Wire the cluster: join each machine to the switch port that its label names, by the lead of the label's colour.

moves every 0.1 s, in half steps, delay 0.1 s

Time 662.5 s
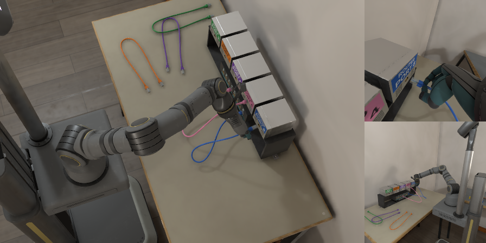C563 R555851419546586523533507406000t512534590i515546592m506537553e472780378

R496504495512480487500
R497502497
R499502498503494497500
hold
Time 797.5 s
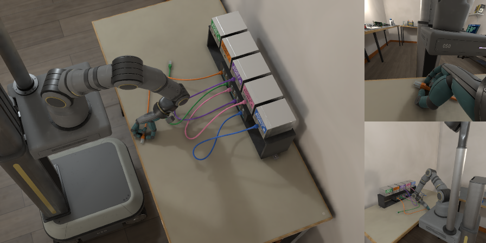C563 R465887428489579439402500518008t514525591i515554592m505537562e460787434

Rt500502500i500495500
Ri501495500
Rt500502500i501495500
Rt500503498i501495497
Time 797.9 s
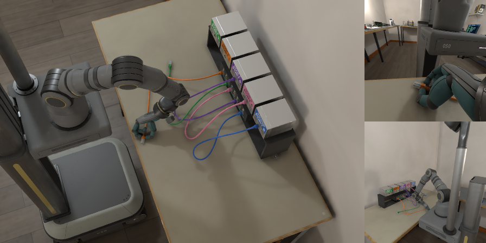C563 R465887428489579439402500518004t514526591i515549593m505537562e460787434

Rt502515491i503485489m500500498
Rt504524483i506478480m500500497
Rt504527481i506476478
R500494500t504528480i506475477m500500497
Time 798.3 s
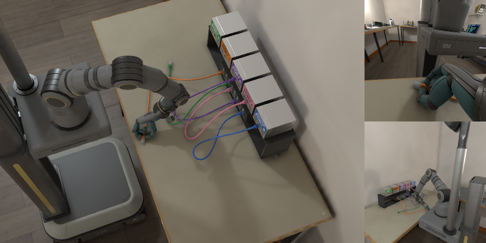C563 R465887428489579439402500518002t515527590i515548592m505537560e460787434

R500488500t504528479
R500478500i507474476m500500497
R502474499t504527478
R502478499
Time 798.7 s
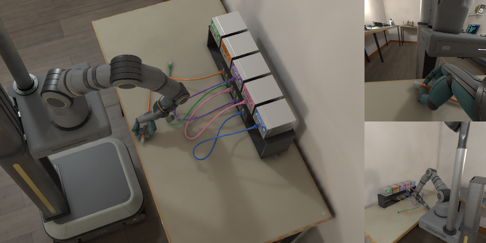C563 R465884428489579439402500518002t515528591i515549592m505537557e458785434

Rm500500498
R500496500
hold
Ri507473475m500501498
R500498500500498500500
R503484500500490500500
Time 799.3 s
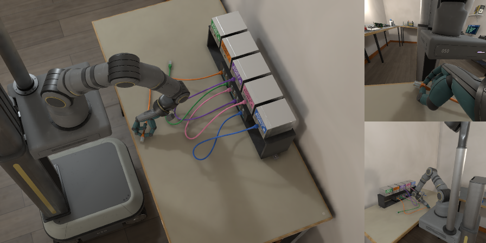C563 R465883428489579439402500518002t515529591i515549592m505537554e457784434

R506466500498480501500
R511440501497466500500
R514420501494454500500
R525398507494442500500
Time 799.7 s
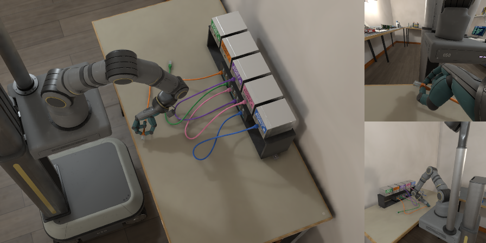C563 R467876428497578438400500504002t515529591i515549592m505538553e453777436

R533386516493432501500
R544386528492428499500
R550394539490424498500
R561412551490424498500
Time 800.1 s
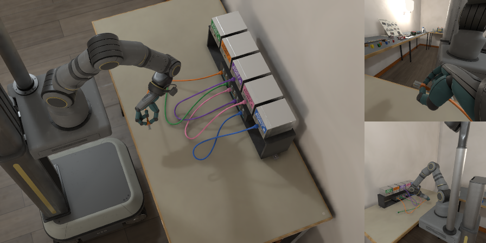C563 R474857431523576439407500464002t515529591i515549592m505538553e440766442

R567426558492424497500
R572442567492424497500
R576452574493424495500
R579458580495424494500
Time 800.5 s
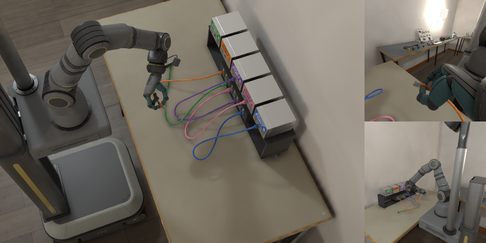C563 R486844442550572453433499426002t515529591i515549592m505538553e434762446

R583462585496424493500
R582466587498424491500
R581474589498424491500
R578482589498424491500
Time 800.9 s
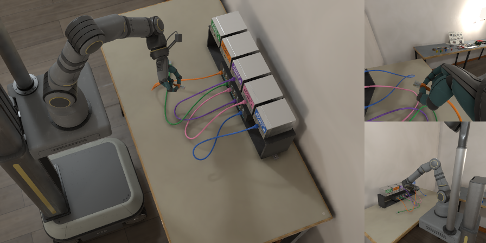C563 R501838458569569479472498404002t515529591i515549592m505538553e431761448

R577492587499422493500
R574504584501422492500
R569520578503422492500
R565540571503424492500e529514488
